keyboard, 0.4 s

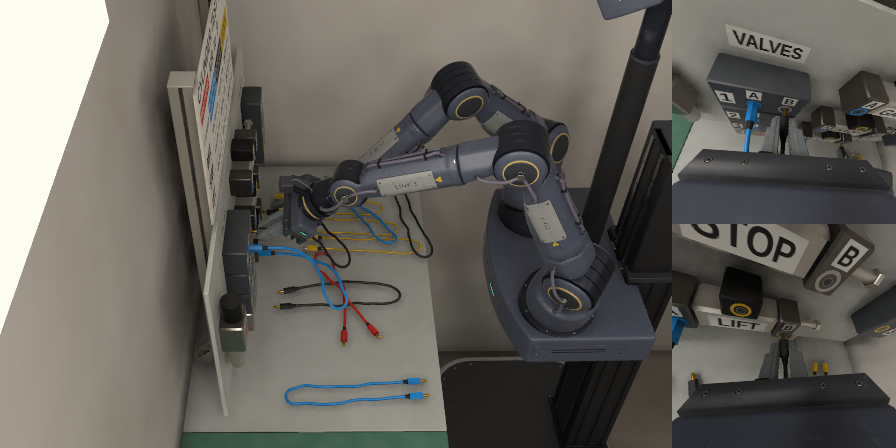R -132 1324 1370, -74 59 31, 1 -45 89, 13. L -135 1162 1145, -74 67 11, -1 -18 98, 12. Base. Camera 1466, 0 71 71, 100 0 0

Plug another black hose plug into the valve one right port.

R> a9 r1 x13 L> a10 s1 x12
